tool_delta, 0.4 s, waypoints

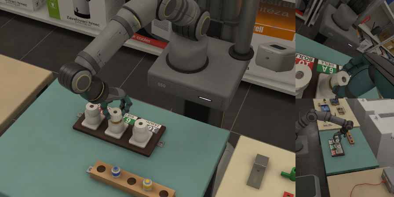R -88 845 819, 0 100 0, 85 0 52, 27, tips 12 19 104, 18 58 105, 4 58 105. Base. Camera 1775, 0 69 72, 100 0 0

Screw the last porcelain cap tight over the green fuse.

R500500503500500503485t502522494i499486496m501493498 B500500500
